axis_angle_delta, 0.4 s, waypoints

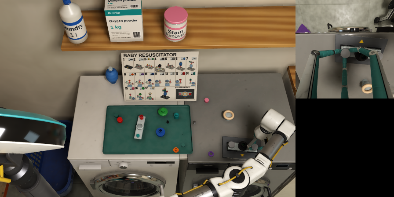R 476 -762 45, 0 1 -100, 49 87 1, 27, tips 0 -19 198, 20 12 198, -16 8 198. Base. Camera -200 -289 1564, 54 5 -84, 3 -100 -4

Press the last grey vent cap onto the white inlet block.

position: 0.0 0.0 0.4; rotation: 0.29 0.96 -0.04 0.2; gripper: 1.3; thumb: 0.0 1.7 -0.5; index: -2.2 -1.3 -0.8; middle: 2.0 -1.1 -0.8
base: 0.0 -0.1 0.0
